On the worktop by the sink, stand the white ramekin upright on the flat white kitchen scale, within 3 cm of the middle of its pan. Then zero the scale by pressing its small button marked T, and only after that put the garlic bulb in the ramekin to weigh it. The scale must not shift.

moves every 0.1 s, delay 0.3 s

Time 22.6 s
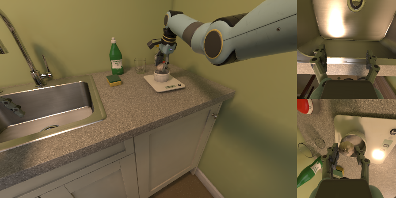C531 R516554419484594529544533417046e545508325 L382564322500600500588500547104e418525252

R500505500
hold
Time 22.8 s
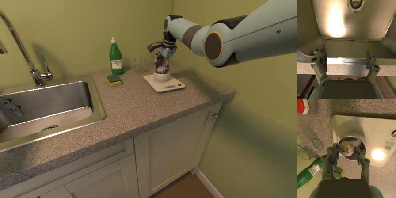C531 R516557419484594529544533417046e545509325 L382564322500600500588500547104e418525252

hold
hold
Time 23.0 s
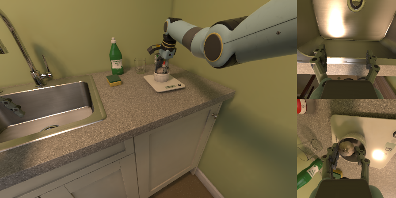C531 R516559419484594530544534417046e545510325 L382564322500600500588500547104e418525252

R500499499500500500510
hold
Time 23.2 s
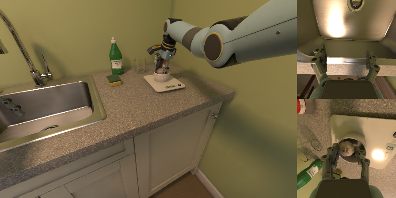C531 R516559419484594530544534417047e544509325 L382564322500600500588500547104e418525252

hold
hold
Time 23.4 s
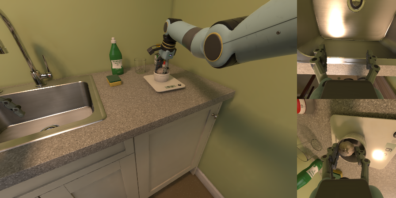C531 R516559419484594530544534417047e544509325 L382564322500600500588500547104e418525252

hold
hold
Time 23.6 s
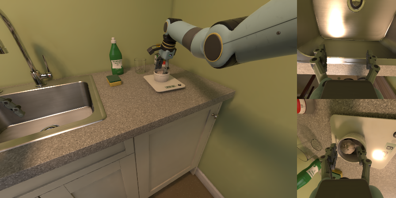C531 R516559419484594530544534417057e544510325 L382564322500600500588500547104e418525252

hold
hold
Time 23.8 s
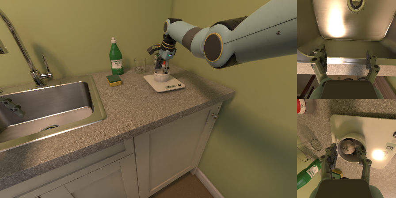C531 R516559419484594529544534417057e544510325 L382564322500600500588500547104e418525252

R500495500
R500487500
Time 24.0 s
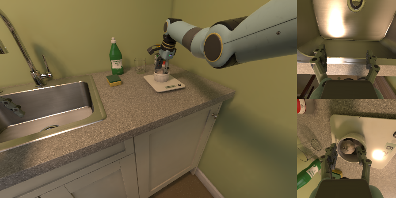C531 R516559419484594529544534417057e544510325 L382564322500600500588500547104e418525252

R501481500
R501480499
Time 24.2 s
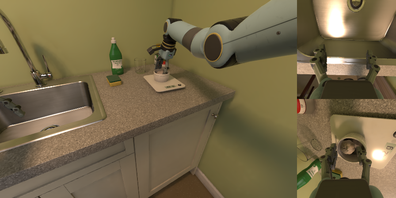C531 R516559419484594529544533417057e544510325 L382564322500600500588500547104e418525252

R500485499
hold
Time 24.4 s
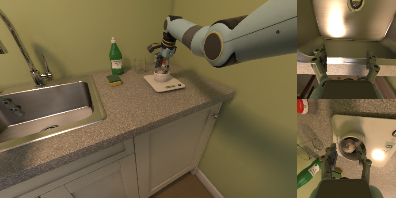C531 R516556419484594529544534417057e544509325 L382564322500600500588500547104e418525252

hold
hold
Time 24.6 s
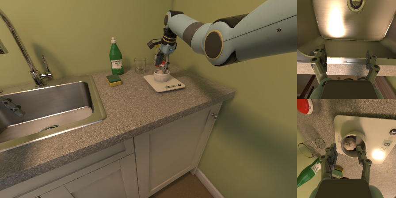C531 R516552419484594530544534417057e545508325 L382564322500600500588500547104e418525253

hold
R501486498499500499540
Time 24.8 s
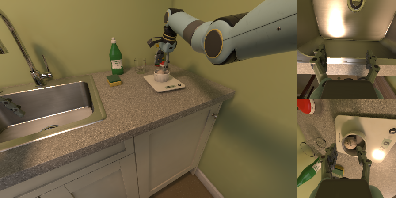C531 R516551419484594530544534417057e545508326 L382564322500600500588500547104e418525253

R502472495497500498540
R504460485494500496540
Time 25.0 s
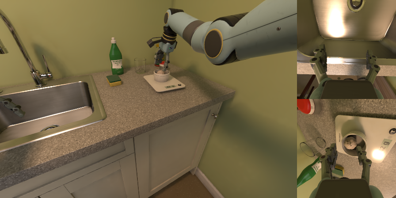C531 R516551419484594529544534417057e545508325 L382564322500600500588500547104e418525252

R506458475490500495536
R507464473490501495500
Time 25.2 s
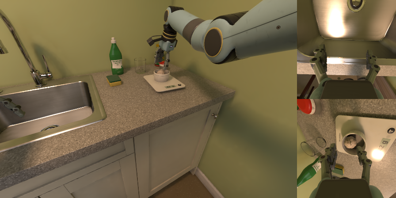C531 R516547418485595528544532416063e544507326 L382564322500600500588500547104e418525252

R506473478493501496500
R504487486496500498500
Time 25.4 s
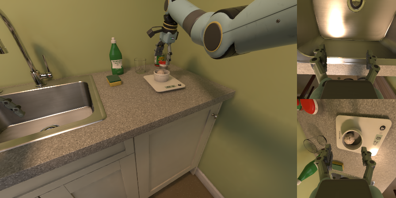C531 R517539415488596524546527415088e544505327 L382564322500600500588500547104e418525252

hold
R501500499
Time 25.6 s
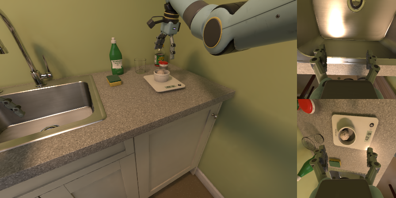C531 R518532410491598518546520413104e544503327 L382564322500600500588500547104e418525253

hold
hold
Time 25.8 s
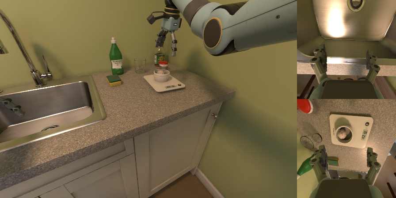C531 R519530407492598516546518413104e544503327 L382564322500600500588500547104e418525253

hold
hold
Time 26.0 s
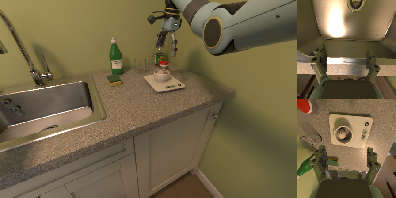C531 R519530407492598515546517413104e544503327 L382564322500600500588500547104e418525252

hold
hold
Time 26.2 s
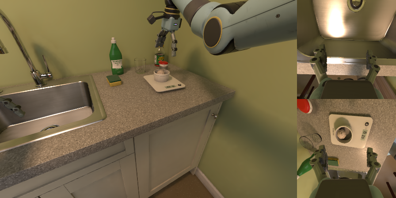C531 R519530407492599515546517413104e544503327 L382564322500600500588500547104e418525253

hold
hold
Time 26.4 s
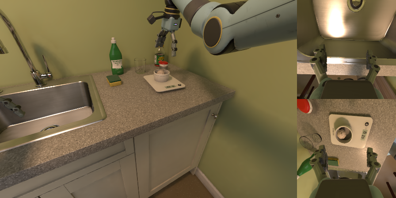C531 R519530407492599515546517413104e544503327 L382564322500600500588500547104e418525252

hold
hold
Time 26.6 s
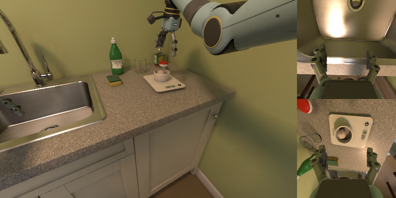C531 R519530407492599515546517413104e544503327 L382564322500600500588500547104e418525252

hold
hold
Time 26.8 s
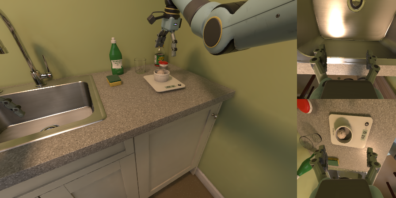C531 R519530407492599515546517413104e544503327 L382564322500600500588500547104e418525252

done
